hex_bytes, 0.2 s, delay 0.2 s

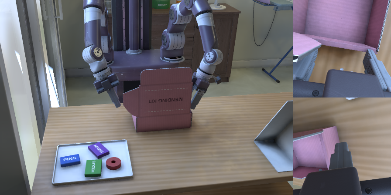R -113 630 1159, 42 89 -20, -91 40 -14, 0. L 195 670 1263, -39 92 -6, -17 -1 99, 80. Base. Camera 1514, 0 46 89, 100 -1 0

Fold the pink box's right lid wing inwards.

93D7348CF898822838FF7800800800800800800258800800800
